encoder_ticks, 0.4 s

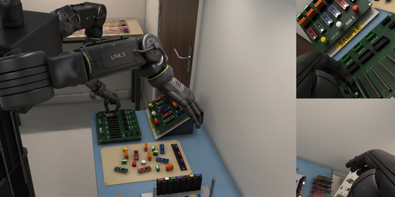R joints 122 34 -112 104 79 -67 73, 560 -100 503, 0 0 -100, 100 0 0, 81, tips 13 -10 103, 18 89 104, 3 90 105, -11 90 102, -24 88 86. L joints 30 85 -122 103 -48 -49 160, 167 485 61, 0 0 -100, -91 -42 0, 17, tips 12 -24 105, 20 -54 106, 5 -54 106, -8 -34 55, -18 -32 50. Torso joints 921. Base. Camera 640 -829 1020, -19 82 -54, 97 24 3
3435,2435,773,3229,2950,1285,2877,81,13,-10,103,18,89,104,3,90,105,-11,90,102,-24,88,86,2390,3010,662,3218,1506,1495,3869,17,12,-24,105,20,-54,106,5,-54,106,-8,-34,55,-18,-32,50,921,0,0,2048

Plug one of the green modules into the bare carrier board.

3435,2435,773,3229,2950,1285,2877,81,13,-10,103,18,89,104,3,90,105,-11,90,102,-24,88,86,2381,2985,662,3192,1506,1490,3883,13,12,-26,105,20,-52,106,5,-52,105,-8,-34,55,-18,-32,49,921,0,0,2048
